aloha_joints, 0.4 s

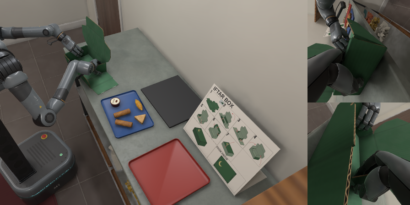R joints -1 28 -14 120 36 -55 -43, 555 -187 19, 49 -7 -87, 48 86 19, 5, tips 14 37 121, 24 57 123, 6 60 123, -14 63 122. L joints 30 47 -42 110 75 -45 -66, 569 51 32, 51 -21 -84, 20 97 -12, 3, tips 17 -44 121, 25 -64 125, 6 -64 124, -14 -66 121. Torso joints 633. Base. Camera -158 -1345 1128, 50 47 -73, 69 -73 0
[0.524, 0.827, -0.732, 1.917, 1.314, -0.793, -1.159, 0.03, 0.017, -0.044, 0.121, 0.025, -0.064, 0.125, 0.006, -0.064, 0.124, -0.014, -0.066, 0.121, -0.021, 0.485, -0.250, 2.096, 0.630, -0.961, -0.747, 0.06, 0.014, 0.037, 0.121, 0.024, 0.057, 0.123, 0.006, 0.060, 0.123, -0.014, 0.063, 0.122, 0.633, 0.000, 0.000, 0.000]

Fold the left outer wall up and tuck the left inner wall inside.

[0.474, 0.834, -0.721, 1.933, 1.311, -0.716, -1.247, 0.00, 0.019, -0.057, 0.115, 0.025, -0.055, 0.122, 0.006, -0.057, 0.122, -0.014, -0.064, 0.121, -0.024, 0.486, -0.261, 2.073, 0.631, -0.965, -0.755, 0.02, 0.014, 0.038, 0.121, 0.024, 0.052, 0.121, 0.006, 0.061, 0.123, -0.014, 0.063, 0.122, 0.632, 0.000, 0.000, 0.000]
